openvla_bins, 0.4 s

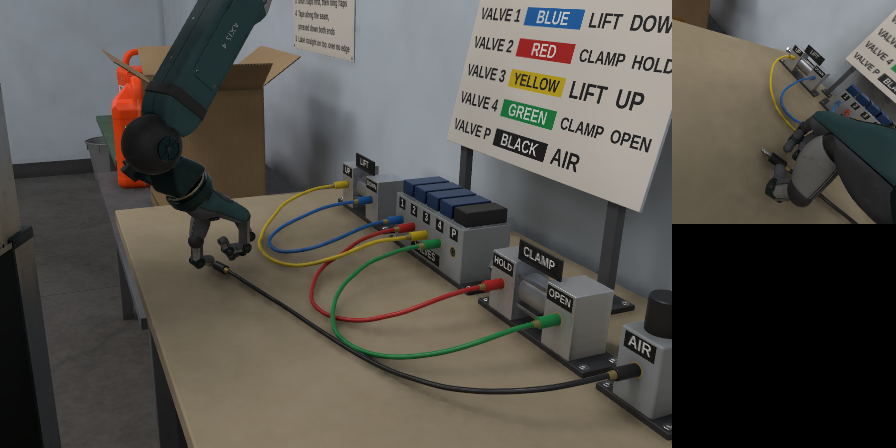R -171 62 1050, -7 92 39, 77 -20 61, 13, tips 17 27 106, 17 66 108, 6 44 74. Base. Camera 406, 1 -95 -32

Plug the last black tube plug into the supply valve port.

128 138 131 128 127 128 16 128 132 128 128 124 128 128 128 128 128 128 128
